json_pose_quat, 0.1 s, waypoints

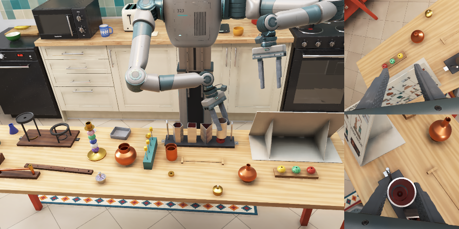R 455 172 123, 29 36 -89, 77 -64 -1, 52. L 529 358 400, 41 10 -91, -38 -89 -27, 58. Base. Camera 1674 102 1049, -81 -13 -57, -11 99 -6
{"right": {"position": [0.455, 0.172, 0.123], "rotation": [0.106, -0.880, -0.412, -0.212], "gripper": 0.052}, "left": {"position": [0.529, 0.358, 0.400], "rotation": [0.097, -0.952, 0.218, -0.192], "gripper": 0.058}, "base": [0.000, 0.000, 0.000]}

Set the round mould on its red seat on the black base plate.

{"right": {"position": [0.456, 0.172, 0.109], "rotation": [0.106, -0.879, -0.414, -0.210], "gripper": 0.042}, "left": {"position": [0.528, 0.359, 0.400]}}
